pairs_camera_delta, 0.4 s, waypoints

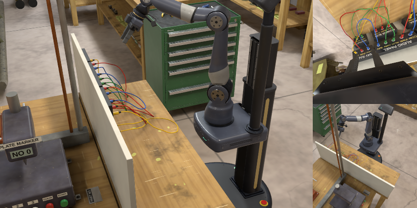R -154 -314 1873, -53 79 32, 24 50 -83, 40. Base. Camera 1051, -3 -85 -53

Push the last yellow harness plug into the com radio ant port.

position x=-25 y=-51 z=+75 rotation rx=+0.1 ry=+1.3 rz=+0.7
